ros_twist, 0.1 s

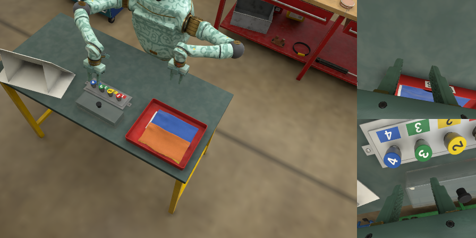R 639 -111 975, 29 0 -96, 1 100 0, 45. L 398 281 978, 15 -1 -99, 0 100 -1, 44. Base. Camera 1377 665 2271, -49 -16 -85, -45 89 9

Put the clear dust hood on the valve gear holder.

right_twist: {linear: {x: 0.068, y: 0.116, z: 0.014}, angular: {x: 0.00, y: -0.29, z: -0.01}}
right_gripper: {position: 0.045}
left_twist: {linear: {x: 0.000, y: 0.000, z: 0.000}, angular: {x: 0.00, y: 0.00, z: 0.00}}
left_gripper: {position: 0.044}
cmd_vel: {linear: {x: 0.000, y: 0.000}, angular: {z: 0.00}}
